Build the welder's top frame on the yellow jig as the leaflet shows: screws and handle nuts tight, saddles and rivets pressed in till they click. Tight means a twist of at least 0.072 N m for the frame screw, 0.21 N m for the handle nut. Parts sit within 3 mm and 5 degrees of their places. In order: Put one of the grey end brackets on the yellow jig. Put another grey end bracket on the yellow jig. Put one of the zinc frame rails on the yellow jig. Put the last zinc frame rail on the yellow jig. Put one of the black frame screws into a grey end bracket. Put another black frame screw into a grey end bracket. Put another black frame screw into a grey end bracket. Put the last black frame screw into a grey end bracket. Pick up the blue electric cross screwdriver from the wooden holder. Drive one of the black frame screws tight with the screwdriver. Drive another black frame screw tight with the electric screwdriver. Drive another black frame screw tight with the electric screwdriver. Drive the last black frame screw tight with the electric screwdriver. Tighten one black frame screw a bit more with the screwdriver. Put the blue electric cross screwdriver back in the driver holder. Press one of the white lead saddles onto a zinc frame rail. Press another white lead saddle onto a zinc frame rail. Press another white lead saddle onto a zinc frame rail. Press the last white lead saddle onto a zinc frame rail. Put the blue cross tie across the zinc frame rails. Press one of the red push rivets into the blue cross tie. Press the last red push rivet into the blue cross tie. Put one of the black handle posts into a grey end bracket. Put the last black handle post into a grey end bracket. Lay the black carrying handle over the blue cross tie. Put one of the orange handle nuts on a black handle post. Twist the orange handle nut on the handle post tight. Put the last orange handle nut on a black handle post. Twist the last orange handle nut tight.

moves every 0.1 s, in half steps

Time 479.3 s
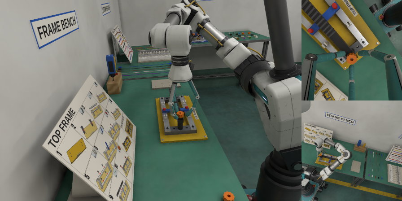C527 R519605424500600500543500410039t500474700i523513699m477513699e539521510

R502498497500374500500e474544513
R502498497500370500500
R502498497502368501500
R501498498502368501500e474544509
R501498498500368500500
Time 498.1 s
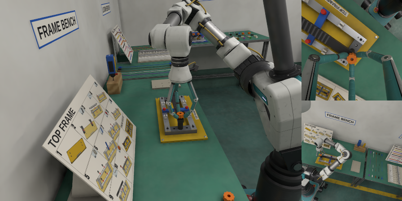C527 R519605424500600500513500401023t500482699i516510699m485509699e541518509

R502498497500512500500i492497498m506495498
R501498498500506500500
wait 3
Rt500502500i496498499m503498499
Rt500499500i500499500m500499500
Ri501500500m499500500
Rt500498500i501501500m498501500
Rt500498500i502502500m498501500
Rt500497500i502502500m497502500
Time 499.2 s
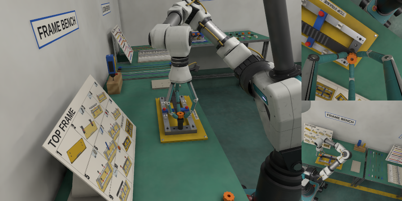C527 R519605424500600500507500400027t500480699i518510699m483510699e541517508

Rt500496500i504502500m496502500
Rm496502500
Rt500497501
hold
hold
hold
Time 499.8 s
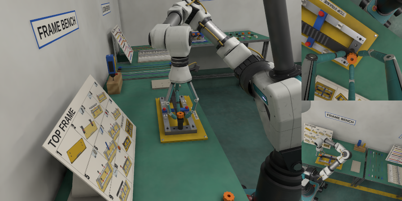C527 R519605424500600500507500400038t500474700i522513700m478512699e541517508

R504496498500486500500
R504496498500472500500
R501496498500454500500m499501501
R501498498500440500500
R501498498500414500500
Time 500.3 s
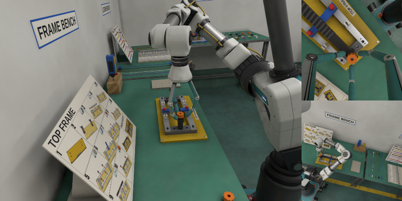C527 R519605424500600500537500407039t500474700i522513700m477513700e540520509

R502500497500390500500e476540513
R501498498500376500500
R501498498502370501500
R501498498502368501500e473544510
R502498497500368500500
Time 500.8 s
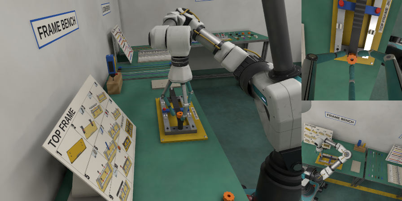C527 R518605425500600500595500467039t500474700i522513700m477513700e534529511

R502498497500368500500
R501500498500368500500e478544507
R501500498500368500500
R501498498502368501500
R502496497502368501500e480540503
